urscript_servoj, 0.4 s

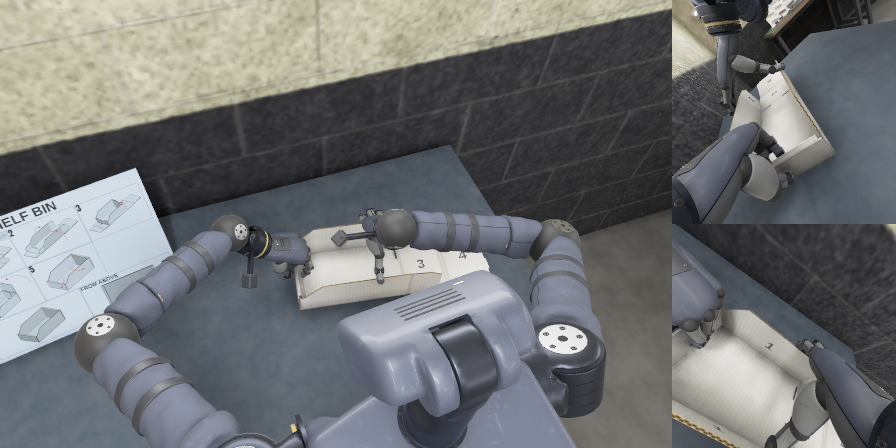R joints 62 39 -70 119 41 -97 80, 489 -127 75, -10 2 -99, 98 -18 -11, 96, tips 15 -36 106, 21 130 106, 4 131 108, -12 131 104, -31 125 83. L joints 80 32 -97 84 120 -49 -62, 522 36 30, 1 -9 -100, 12 99 -9, 2, tips 15 -35 122, 16 -58 123, 7 -47 62, -10 -43 56, -22 -42 51. Torso joints 642. Camera -96 170 1069, 56 -20 -80, -34 -94 0
servoj([1.0760, 0.6765, -1.2157, 2.0796, 0.7115, -1.6978, 1.3886]) # right
rq_move(0) # right
set_thumb([0.015, -0.036, 0.106]) # right
set_index([0.021, 0.130, 0.106]) # right
set_middle([0.004, 0.131, 0.108]) # right
set_ring([-0.012, 0.131, 0.104]) # right
set_little([-0.031, 0.125, 0.083]) # right
servoj([1.3892, 0.5609, -1.6974, 1.4597, 2.0866, -0.8572, -1.0850]) # left
rq_move(249) # left
set_thumb([0.015, -0.035, 0.122]) # left
set_index([0.016, -0.058, 0.123]) # left
set_middle([0.007, -0.047, 0.062]) # left
set_ring([-0.010, -0.043, 0.056]) # left
set_little([-0.022, -0.042, 0.051]) # left
set_torso([0.642])

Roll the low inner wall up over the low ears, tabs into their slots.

servoj([1.0654, 0.6767, -1.2332, 2.0731, 0.6770, -1.6816, 1.3900]) # right
set_thumb([0.016, -0.027, 0.112]) # right
set_index([0.021, 0.126, 0.109]) # right
set_little([-0.030, 0.126, 0.083]) # right
servoj([1.3427, 0.5502, -1.6881, 1.4088, 2.1102, -0.8655, -1.1400]) # left
rq_move(255) # left
set_thumb([0.019, -0.061, 0.111]) # left
set_index([0.021, -0.035, 0.112]) # left
set_middle([0.007, -0.046, 0.063]) # left
set_ring([-0.010, -0.042, 0.057]) # left
set_little([-0.021, -0.041, 0.052]) # left
set_torso([0.640])
